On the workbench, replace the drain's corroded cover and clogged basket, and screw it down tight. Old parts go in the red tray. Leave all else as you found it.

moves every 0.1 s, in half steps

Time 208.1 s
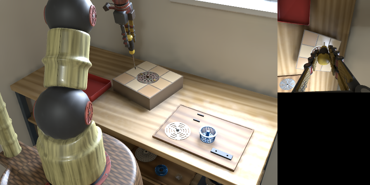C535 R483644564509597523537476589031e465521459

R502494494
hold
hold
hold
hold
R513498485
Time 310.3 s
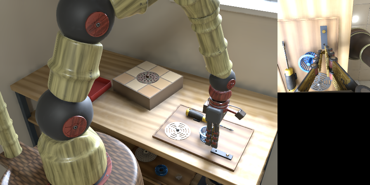C535 R563695451500600501446500416008e519535422

hold
hold
hold
R506498492
R514500488
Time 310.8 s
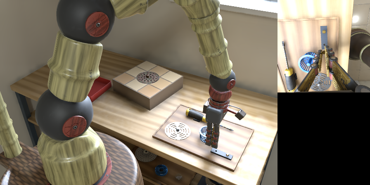C535 R563696451500600500446500416008e519535422

R518502486
R517504487
R510506490
R505506494
hold
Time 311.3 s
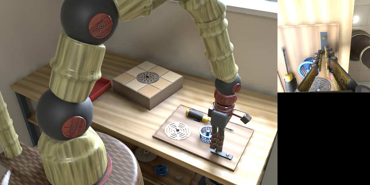C535 R567698448500600501446500416008e522537420

R498498499
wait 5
R497496498
hold
hold
hold
hold
R497498500
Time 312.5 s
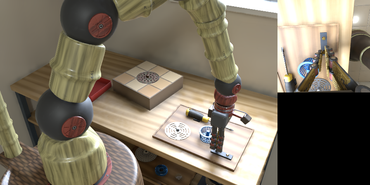C535 R567698448500600501446500416008e522538420

R497500500
R498502499
R498502499
R498502499
R497504500
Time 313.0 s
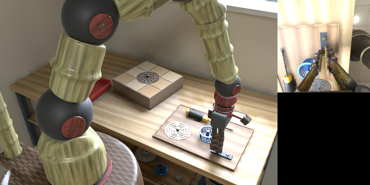C535 R567699448500600501446500416008e522538420

R497504500
R497504500
R498504499
R498504499
R498496499
hold
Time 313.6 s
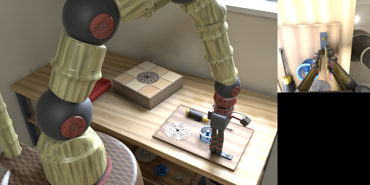C535 R567700448500600501446500416008e523539421

hold
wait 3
R497496500500500500514
hold
hold
R498496499
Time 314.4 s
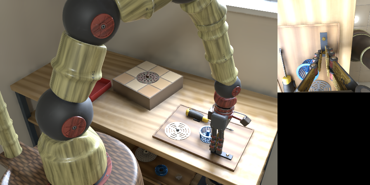C535 R567700448500600500446500416012e523539421

hold
hold
R497494500
R497474500
R496446502501498498500
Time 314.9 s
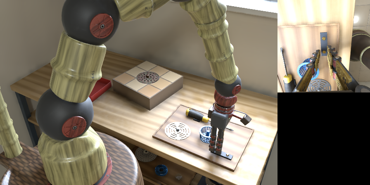C535 R567697448500600501446500416022e522538421

R489418514502490497500
R477404531504484495500
R462410559505476494500
R449428586506470492500
R438454604507466490500
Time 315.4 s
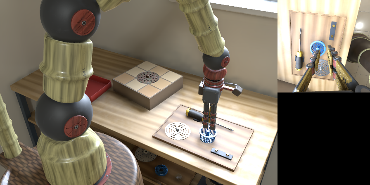C535 R559677462505600505464507407022e508524420

R434472613508464489500
R430488615508460486500
R430492618507456483500
R430496615507456483500
R430496615507456483500
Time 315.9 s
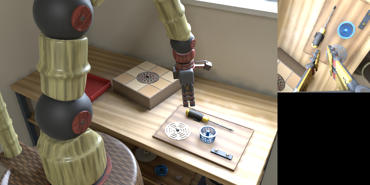C535 R542675491516598514500514401022e495523430

R430498615507454480500
R432498616505454479500
R432498616505456479500
R432498616504458478500
R430496615504460478500
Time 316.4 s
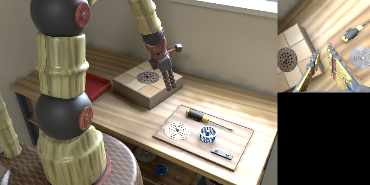C535 R526675521527593524540512409022e482528441

R431496613503462480500
R433498614501464481500
R434498613500468480500
R440498602500474483500
R447498585501480486500
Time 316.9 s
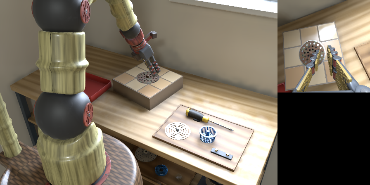C535 R509675550534589532564503423022e471538454

R458500566502484491500
R469502552502488494500
R483500530
R493500510
hold
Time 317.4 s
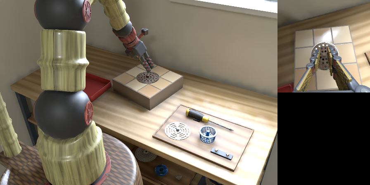C535 R504676560536587534569500428022e467543460

hold
hold
hold
R501498496
R504498495
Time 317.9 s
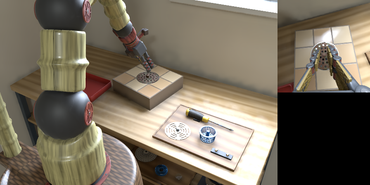C535 R504676559535587534569500428022e468543460

hold
hold
hold
R500512497
R500528497498500499500
R499536494
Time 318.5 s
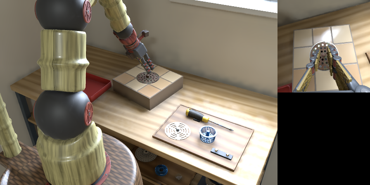C535 R504679559535587534569500428022e468545461

R500528497
R501520496
R501512496
R500506497
R500500497
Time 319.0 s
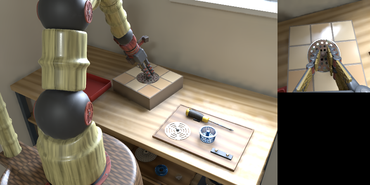C535 R504685559536587534569499428022e468549462

hold
hold
R501496496500500500487
hold
hold
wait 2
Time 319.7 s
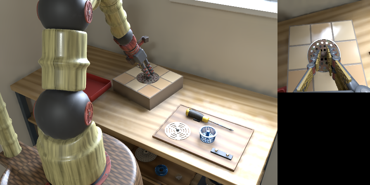C535 R504685559536587533569499428019e468549462

hold
hold
hold
R497486498502500501495
R494470498502500501504
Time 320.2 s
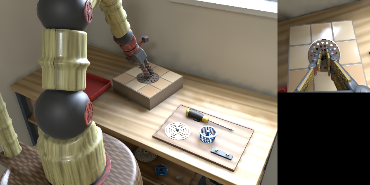C535 R504684559535587534569500428012e468549462

R475458497500498500500
R446464495500494500500
R412476495500490500500
R385488494500486500500
R370494494500482500500
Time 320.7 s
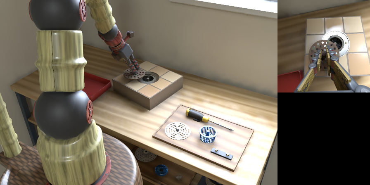C535 R484678559533587536575499434013e460543459

R366498493499478502500
R366494496499476502500
R368494494499476502500
R368498494500478503500
R366500493502478501500
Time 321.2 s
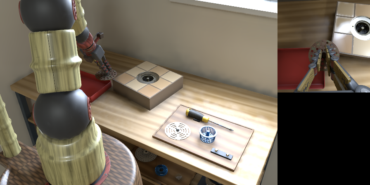C535 R450679558525587542586499450013e445542457

R378510494502480501500
R399524495502484501500
R432540495502488501500
R462548494500492500500
R484538495
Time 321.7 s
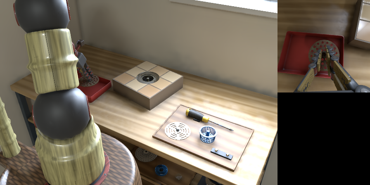C535 R430688558521587544592499460013e435548458

R495516496
hold
R501494496
Re504516498
hold
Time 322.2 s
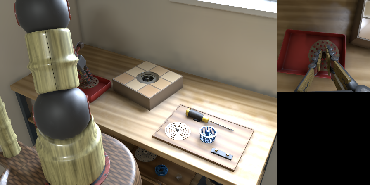C535 R430689558520587545592499460013e434550459

hold
hold
Re502510501
hold
hold
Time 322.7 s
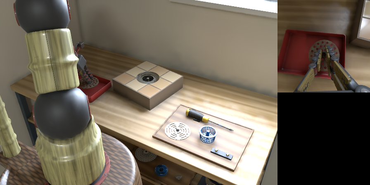C535 R430689558520587545592499460013e434551458

R507510498502500501500
R513524500
R512534497
R506530499
R501528496
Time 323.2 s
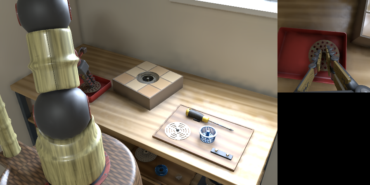C535 R432697558520587545592500460013e435556460

R498520496
R499508494
R500498497
hold
hold
hold
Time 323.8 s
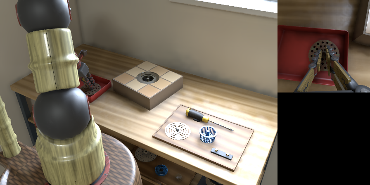C535 R431699558520587545592500460013e435558460

R500500497
R500504497
R501506496
R502504497
R501504496
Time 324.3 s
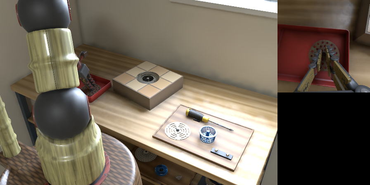C535 R431701558520587545592500460013e435560461

R501496496
hold
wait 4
R501496496500500500510
R501496496500500500505
hold
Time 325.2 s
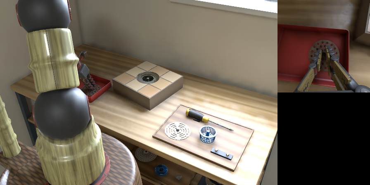C535 R431701558520587545592500460013e435560461

R502494497
hold
hold
R500496497
R500478497
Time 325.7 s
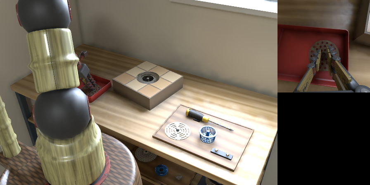C535 R432700558520587545592500460018e435560461

R500450497
R508420499500502500500
R524404495500504500500
R557412497500510500500
R596436498497516500500
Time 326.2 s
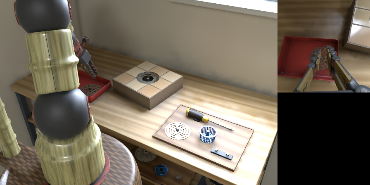C535 R436683558521587545590500457018e438546456

R626466501497520500500
R636484504499522502500
R636494501500524500500
R634496500501524498500
R633494499500524497500
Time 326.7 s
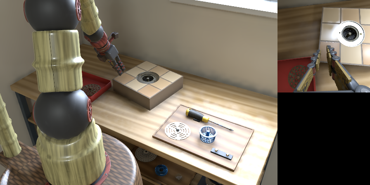C535 R473679559529588538579500439018e452542458

R633496499500524497500
R624496500501520498500
R610498499501516498500
R588498498501512498500
R566500499501508498500
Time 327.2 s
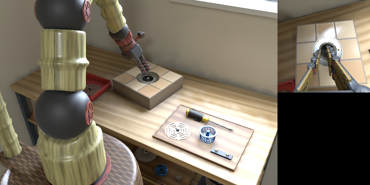C535 R501679559534588534570500428018e466544461

R541500498
R520498497
hold
hold
hold
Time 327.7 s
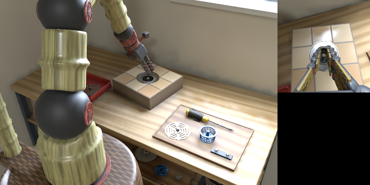C535 R504680559535587534569500428018e468545461

hold
R500516497501500498500
R500532497
R498542496
R498534499
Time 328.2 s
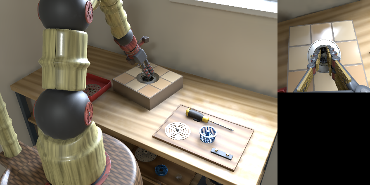C535 R504687559536587534569500428018e468549463

R498528496
R500516497
R501508496
hold
hold
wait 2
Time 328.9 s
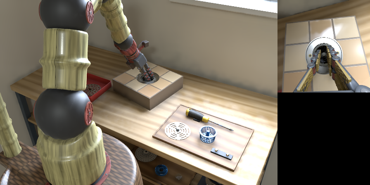C535 R504691559536587534569500428018e468553464

R500496497500500500491
hold
hold
hold
hold
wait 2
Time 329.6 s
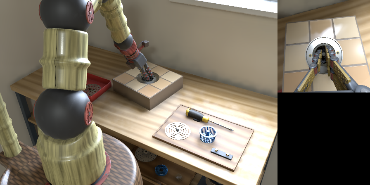C535 R504691559536587534569500428011e468553465

R501496496500500500496
hold
hold
R501492498
R500474497
